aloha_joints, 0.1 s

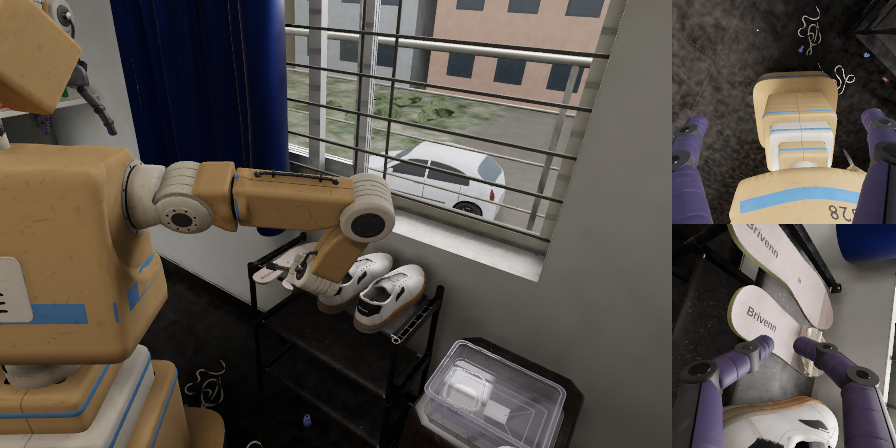R joints 27 92 -93 123 42 -20 83, 355 -452 596, 81 7 -58, 58 -23 78, 16, tips 0 -17 146, 0 16 146. L joints 166 -13 -141 72 -32 81 -81, 405 55 962, 0 0 -100, 0 -100 0, 126, tips 0 75 146, 0 -74 147. Torso joints 249. Base. Camera -588 -486 1268, 87 -5 -48, -4 -100 3
[2.889, -0.227, -2.464, 1.255, -0.554, 1.411, -1.415, 1.00, 0.000, 0.075, 0.146, 0.000, -0.074, 0.147, 0.468, 1.608, -1.619, 2.151, 0.731, -0.347, 1.452, 0.12, 0.000, -0.017, 0.146, 0.000, 0.016, 0.146, 0.249, 0.000, 0.000, 0.000]

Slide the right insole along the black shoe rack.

[2.890, -0.227, -2.464, 1.255, -0.554, 1.411, -1.415, 1.00, 0.000, 0.075, 0.146, 0.000, -0.074, 0.147, 0.331, 1.462, -1.741, 2.041, 1.149, -0.174, 1.294, 0.12, 0.000, -0.017, 0.146, 0.000, 0.016, 0.146, 0.249, 0.000, 0.000, 0.000]
